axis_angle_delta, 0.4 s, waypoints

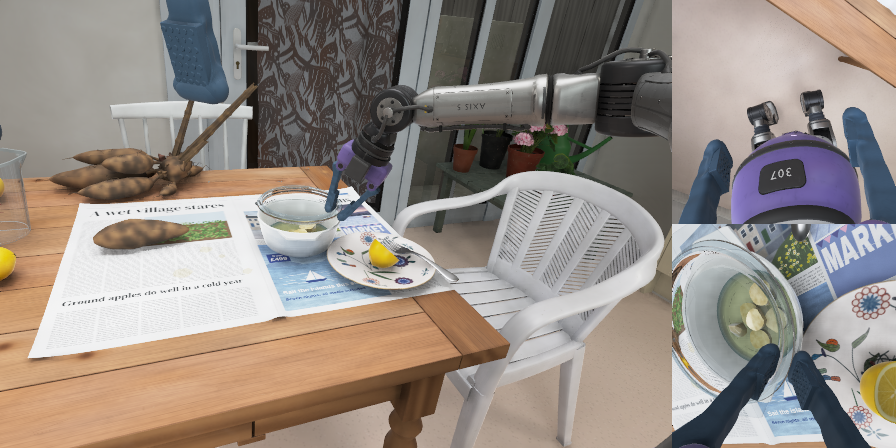R 475 -597 93, 38 2 -92, -92 -4 -38, 11. L 372 -62 377, 0 0 -100, 0 -100 0, 100. Camera 212 70 414, 33 -83 -44, -91 -41 9

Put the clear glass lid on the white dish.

right position: 0.0 0.1 -1.0; rotation: -0.02 -0.99 0.13 0.3; gripper: 0.0
left position: 0.0 0.0 0.0
